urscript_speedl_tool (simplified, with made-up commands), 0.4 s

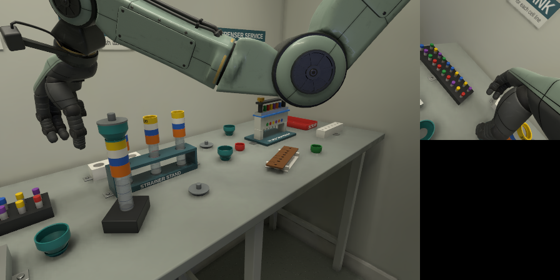R -294 140 447, 1 100 0, -81 0 58, 70, tips 20 12 148, 31 100 150, 8 100 150, -13 49 80. Base. Camera 320, -1 33 94, 100 3 0

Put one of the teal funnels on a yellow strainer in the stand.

speedl(in_tool([0.156, -0.102, 0.112, 0.00, 0.01, -0.25]), a=5)
rq_move(100)
set_thumb([0.000, 0.000, 0.000])
set_index([0.000, 0.000, 0.000])
set_middle([0.000, 0.000, 0.000])
set_ring([0.000, 0.000, 0.000])
set_base([0.000, 0.000, 0.000])
